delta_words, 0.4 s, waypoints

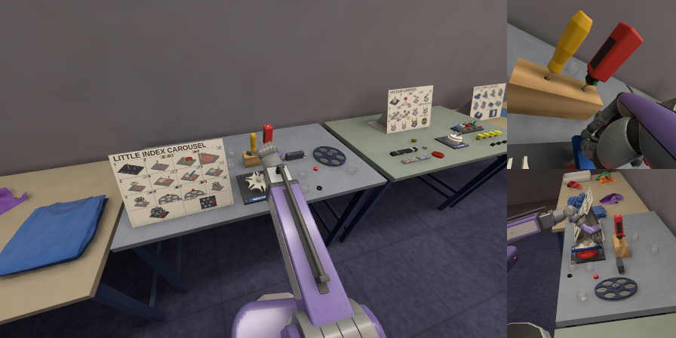R 85 570 673, 3 99 16, 34 -16 93, 0, tips 16 42 121, 23 55 121, 6 51 122, -8 30 71, -17 31 63. Base. Camera 644, 0 67 74, 100 0 0

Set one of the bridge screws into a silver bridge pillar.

R right 0 tipaway 0 open 25t499486501i501513501m501518500r499502506l500502507 B500500500
